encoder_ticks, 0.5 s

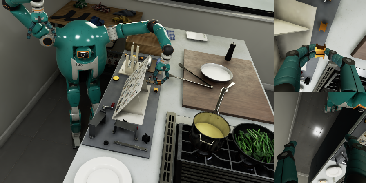R joints 4 143 42 93 -31 108 128, 277 -265 405, 0 0 -100, 0 100 0, 126, tips 0 -75 146, 12 74 147, -12 74 147. L joints 114 83 -111 76 -59 77 81, 508 442 136, 8 -12 -99, 29 95 -9, 20, tips 0 19 145, 12 -18 146, -12 -18 146. Torso joints 484. Base. Camera 1667 -227 1078, -72 32 -62, 33 94 10
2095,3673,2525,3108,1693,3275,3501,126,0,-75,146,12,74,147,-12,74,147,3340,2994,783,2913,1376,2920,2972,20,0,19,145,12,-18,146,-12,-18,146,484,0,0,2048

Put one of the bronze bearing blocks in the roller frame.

2094,3673,2525,3108,1693,3274,3501,126,0,-75,146,12,74,147,-12,74,147,3339,2993,783,2912,1376,2920,2972,5,0,2,138,12,-5,141,-12,-6,142,484,2,-2,2078
